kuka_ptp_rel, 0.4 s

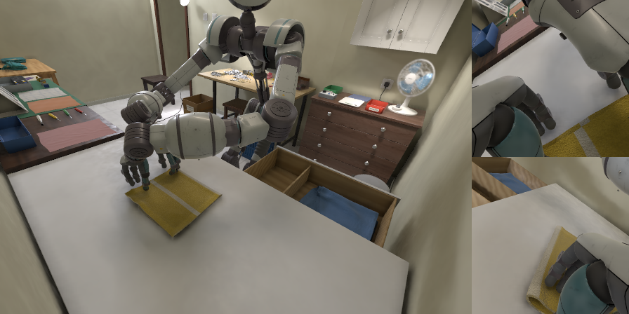R joints 72 23 -54 89 80 -72 -47, 684 67 182, -1 8 -100, -8 99 8, 45, tips 21 25 153, 30 90 155, 6 91 155. L joints 90 30 -71 70 93 -66 -54, 822 81 185, 0 7 -100, -8 99 7, 45, tips 21 -25 153, 30 -91 155, 6 -91 154. Torso joints 451. Base. Camera 1072 745 736, -65 -52 -55, -65 75 5

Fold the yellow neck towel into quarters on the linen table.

R: PTP_REL {A1 -0.37, A2 -0.22, A3 -0.15, A4 -0.80, A5 -0.16, A6 0.42, A7 -0.77}
L: PTP_REL {A1 0.05, A2 -0.18, A3 -1.16, A4 -0.78, A5 0.69, A6 1.03, A7 -0.72}
